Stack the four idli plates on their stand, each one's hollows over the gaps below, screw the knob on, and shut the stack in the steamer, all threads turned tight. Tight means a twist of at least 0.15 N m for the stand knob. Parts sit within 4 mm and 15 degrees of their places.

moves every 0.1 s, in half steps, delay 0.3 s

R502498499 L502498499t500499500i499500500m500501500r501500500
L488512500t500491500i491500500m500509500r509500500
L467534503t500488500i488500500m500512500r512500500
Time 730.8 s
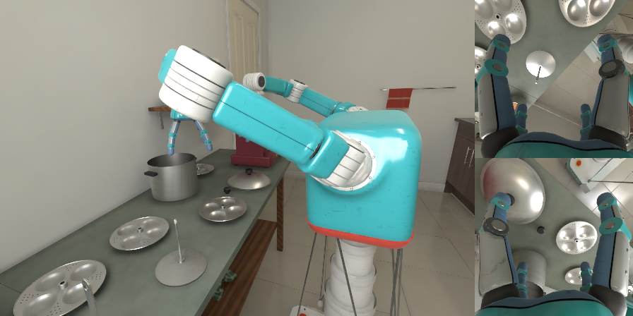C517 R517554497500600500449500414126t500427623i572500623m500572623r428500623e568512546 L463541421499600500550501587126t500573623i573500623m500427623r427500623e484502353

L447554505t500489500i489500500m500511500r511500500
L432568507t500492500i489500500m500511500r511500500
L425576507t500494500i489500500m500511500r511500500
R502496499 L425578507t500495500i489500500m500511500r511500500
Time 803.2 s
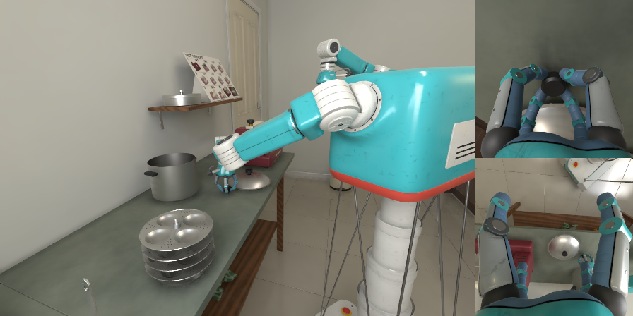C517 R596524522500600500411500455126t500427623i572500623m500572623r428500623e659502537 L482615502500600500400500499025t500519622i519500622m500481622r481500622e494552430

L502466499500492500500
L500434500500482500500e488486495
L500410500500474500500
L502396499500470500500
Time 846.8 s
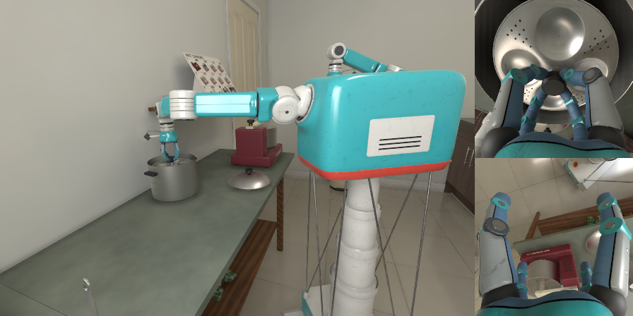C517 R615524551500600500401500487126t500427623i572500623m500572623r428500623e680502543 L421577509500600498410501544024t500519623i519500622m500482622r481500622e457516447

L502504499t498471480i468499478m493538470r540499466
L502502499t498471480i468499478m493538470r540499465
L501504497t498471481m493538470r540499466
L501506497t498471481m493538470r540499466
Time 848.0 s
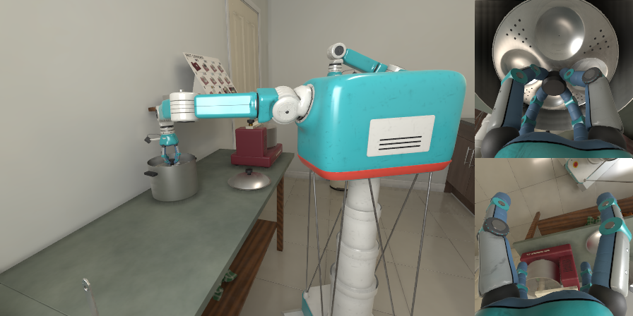C517 R616524551500600500401500487126t500427623i572500623m500572623r428500623e680502543 L421580509501600498410502544024t500519623i519500622m500482622r481500622e457517448

Lt500501500i501500500m500499500r499500500
Lt500502500i502500500m500498500r498500500
Lt500503500i503500500m500497500r498500500
Lt500505500i505500500m500494500r495500500
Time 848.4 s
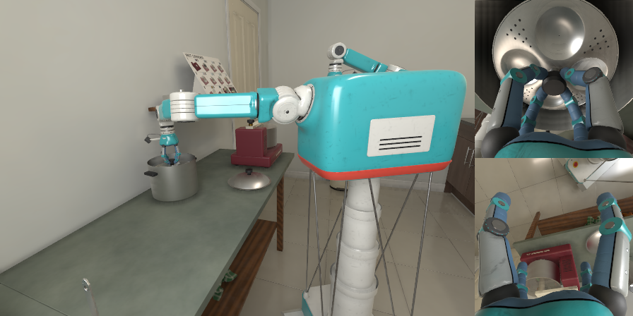C517 R616524551500600500401500487126t500427623i572500623m500572623r428500623e680502543 L421580509501600498410501544027t500521623i520500623m500481623r480500623e457517448

Lt500505500i505500500m500494500r494500500
Lt500503500r495500500
Lr498500500
hold
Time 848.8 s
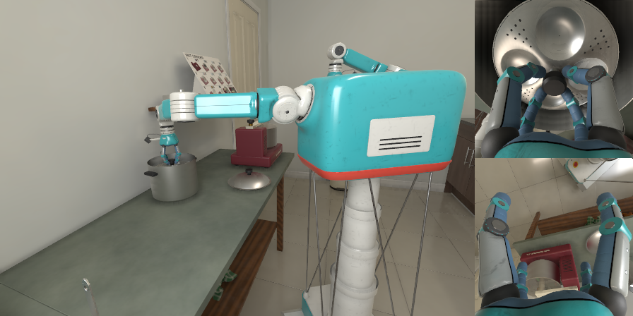C517 R616524551500600500401500487126t500427623i572500623m500572623r428500623e680502543 L421580509501600498410501544033t500524623i523500623m500477623r477500623e457517448

L500496500
hold
hold
hold
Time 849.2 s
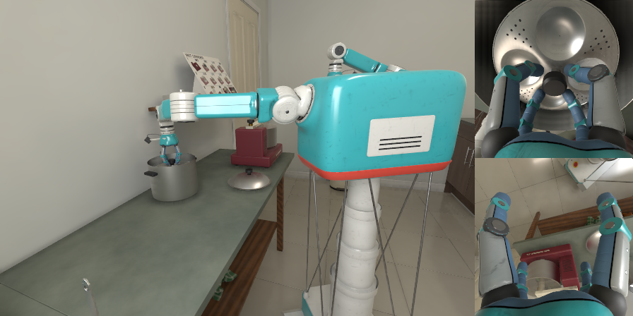C517 R616524551500600500401500487126t500427623i572500623m500572623r428500623e680502543 L421580509501600498410502544041t500527623i527500623m500473623r473500623e457517448

hold
hold
L499500498
hold
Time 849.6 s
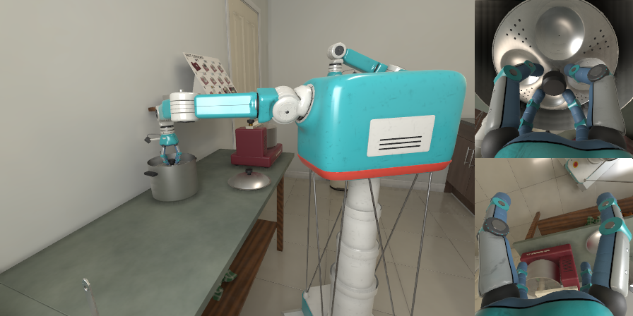C517 R616524551500600500401500487126t500427623i572500623m500572623r428500623e680502543 L421580509501600498410502544041t500527623i527500623m500473623r473500623e457517448

hold
hold
L501468497t500507500i507500500m500493500r493500500
L504436495500502500500
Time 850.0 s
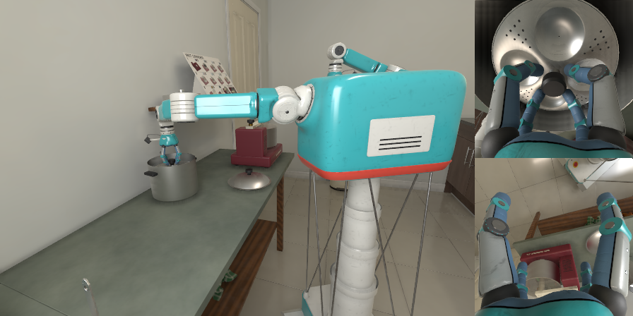C517 R616524551500600500401500487126t500427623i572500623m500572623r428500623e680502543 L421580509501600498410502544041t500527623i527500623m500473623r473500623e457518448

L518418487500508500500r494500500
L535418477500514500500
L557444462503516501500m500499500
L580476455502516499500
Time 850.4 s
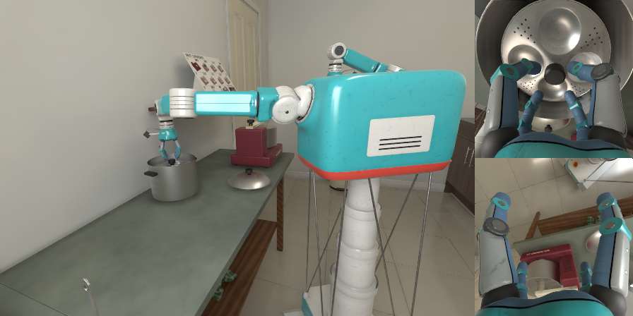C517 R616524551500600500401500487126t500427623i572500623m500572623r428500623e680502543 L422572509501600498411502545052t500533623i532500623m500468623r468500623e458514447

L596500458499516498500
L598512466500514500500
L599520486502516499500
L597524508501516497500
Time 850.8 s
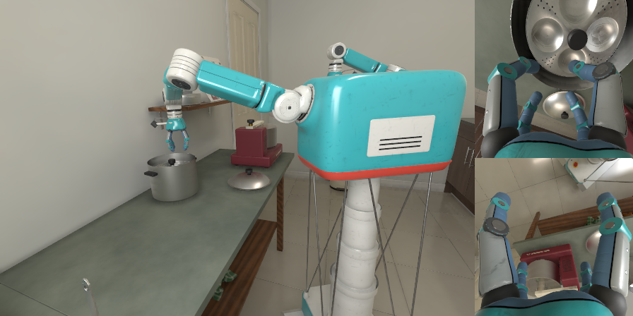C517 R616524550500600500401500487126t500427623i572500623m500572623r428500623e680502543 L436563501500600499417501556054t500534623i533500623m500466623r466500623e463490439

L597530527501516497500
L594530538502516499500t500497500i497500500m500503500r504500500e465560507
L578526535500512500500t500495500i496500500m500505500r505500500
L559518530500506500500t500495500i496500500r505500500e446636490
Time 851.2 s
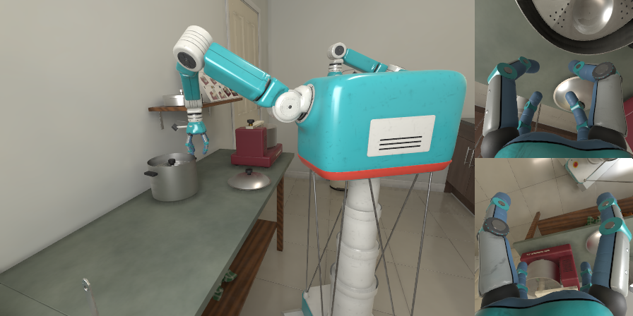C517 R616524550500600500401500487126t500427623i572500623m500572623r428500623e680502543 L457568500500600499424500565054t500534623i533500623m500466623r466500623e470476440

L548516527502502499500t500496500i496500500m500505500r504500500
L559518537t500496499i494500499m500506499r507500498
L575526544t500487495i481500493m500519493r520500492
L586530552t500496499i495500499m500505499r506500499
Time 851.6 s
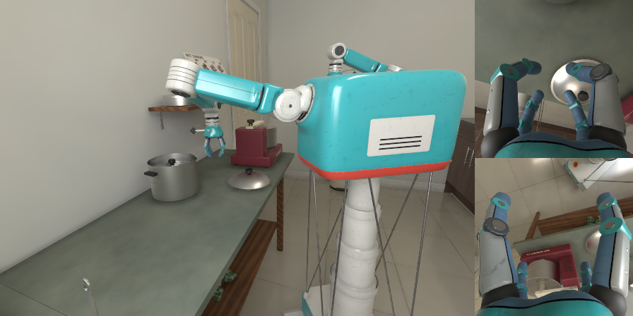C517 R616524551500600500401500487126t500427623i572500623m500572623r428500623e680502543 L471573507500600499429500570047t500530623i530500623m500470623r470500623e461496439

L587530553t500503502i503500502m500496502r496500502
L586530552t500507503
L585532550t500504501i506500502m500494502r493500502
L575532544t500508500i509500500m500491500r490500500
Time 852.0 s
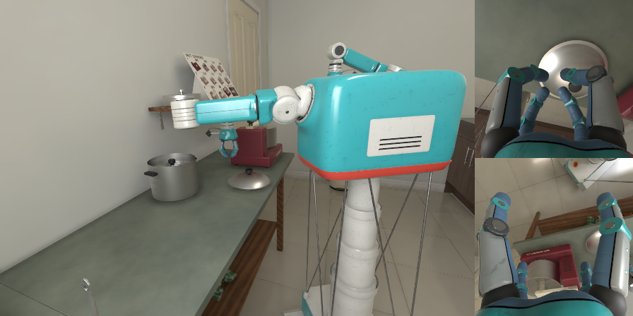C517 R616524551500600500401500487126t500427623i572500623m500572623r428500623e680502543 L489579518500600500429500571026t500521621i519500620m500481620r482500620e458523450

L559530533i508500500r492500500
L534520519
L515508505
L502500499
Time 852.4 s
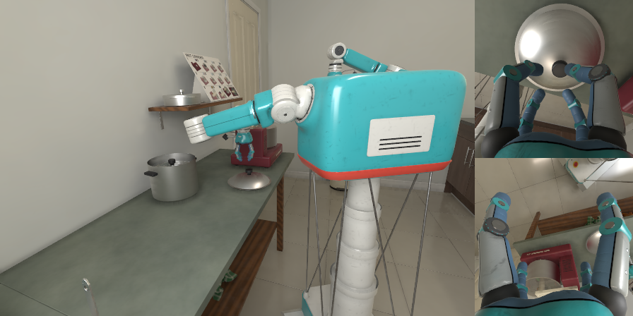C517 R616524551500600500401500487126t500427623i572500623m500572623r428500623e680502543 L504586528500600500429500571042t500528623i527500623m500473623r473500623e464538468

hold
Lt500499500i499500500r501500500
L500510500t500496499i495500499m500505499r505500499
L498532501t500487497i482500495m500518495r518500495
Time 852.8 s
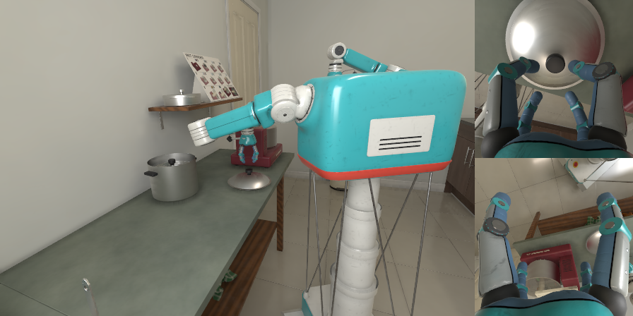C517 R616524551500600500401500487126t500427623i572500623m500572623r428500623e680502543 L509589531500600500429500571054t500534623i534500623m500467623r467500623e466542472

L497544502t500495499i493500499m500507499r507500499
L498544501t500488496i483500494m500517494r516500494
L500540500t500506502i508500503m500492503r491500503
L501538497t500504502i506500503m500494503r493500503
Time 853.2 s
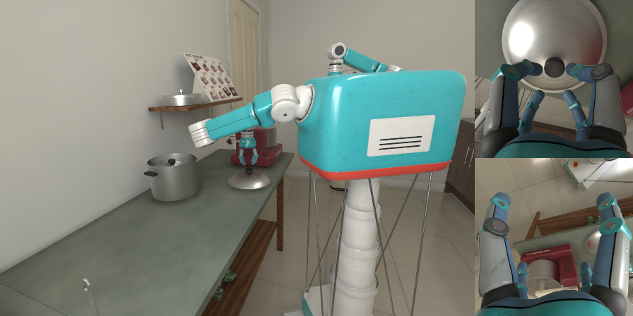C517 R616524551500600500401500487126t500427623i572500623m500572623r428500623e680502543 L508594531500600500429500571038t500526622i525500621m500475621r476500621e467543472

L499526498t500501503i502500504m500497504r497500504
L500514500t500497501i497500501r502500501
L502504499t500495500i495500500r505500500
Lt500495500i495500500m500500499r506500500
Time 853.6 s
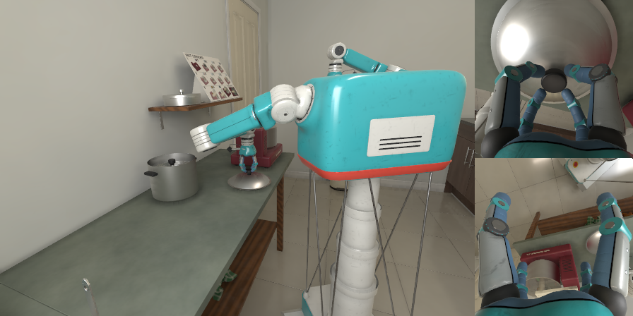C517 R616524551500600500401500487126t500427623i572500623m500572623r428500623e680502543 L508603532500600500429500571041t500528623i526500623m500474623r474500623e468548471

L499498498t500499499i498500499m500503499r502500499
Lt500492496i486500494m500515494r514500494
Lt500481489i471500482m500531483r529500482
Lt500472482i461500469m500540470r540500470
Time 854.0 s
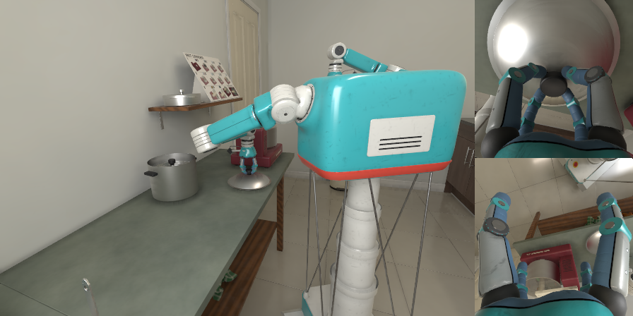C517 R616524551500600500401500487126t500427623i572500623m500572623r428500623e680502543 L508604532500600500429500571034t500522623i522500624m500475623r476500624e468549471

Lt500476486i465500475m500536475r536500475
L498478497t500482491i471500483m500529483r529500483
L496452493
L487426486t500481489i470500481m500531481r531500481
